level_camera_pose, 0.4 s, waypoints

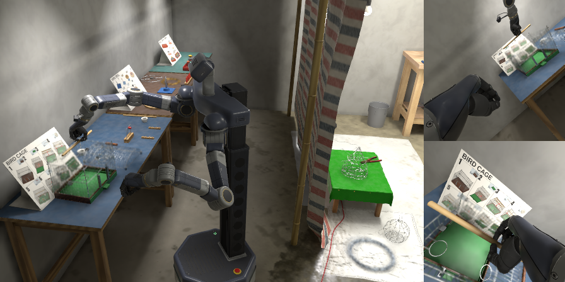R -699 912 1765, 13 99 -4, -96 13 26, 1, tips 18 34 106, 19 56 108, 6 44 64, -10 42 58, -22 41 53. L -354 927 1324, -39 91 15, 85 42 -32, 0, tips 15 -44 124, 21 -54 126, 3 -50 125, -13 -51 121, -28 -53 109. Base. Camera 1185, 0 46 89, 100 1 0
R325728691513599496404513526001t500500500i500500500m500500500r500500500l500500500 L411732581461591515585542468000t500500500i500500500m500500500r500500500l500500500 B500500500

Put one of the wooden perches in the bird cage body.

R327759694513599494405514528000t500504498i501497498 Lt501497500i500502499m500501499
